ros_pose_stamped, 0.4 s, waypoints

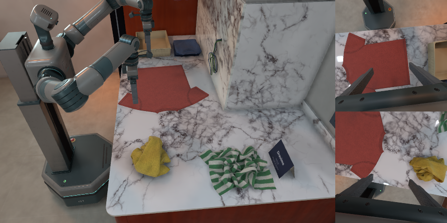R 496 -325 216, 0 0 -100, 0 -100 0, 128. L 599 123 233, 0 0 -100, 0 100 0, 128. Base. Camera 520 -1322 959, 10 74 -66, 99 -14 -1
right_pose: {position: {x: 0.4960, y: -0.3252, z: 0.2160}, orientation: {x: -1.000, y: 0.000, z: 0.001, w: 0.000}}
right_gripper: {position: 0.1280}
left_pose: {position: {x: 0.5989, y: 0.1229, z: 0.2325}, orientation: {x: 0.000, y: -1.000, z: 0.000, w: 0.002}}
left_gripper: {position: 0.1280}
base: {forward: 0.0000, left: 0.0000, turn_left: 0.000}

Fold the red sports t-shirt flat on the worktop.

right_pose: {position: {x: 0.4959, y: -0.3249, z: 0.2161}, orientation: {x: -1.000, y: 0.000, z: 0.000, w: 0.000}}
left_pose: {position: {x: 0.5989, y: 0.1232, z: 0.2327}, orientation: {x: 0.000, y: -1.000, z: 0.000, w: 0.001}}
base: {forward: 0.0247, left: 0.0721, turn_left: -0.038}
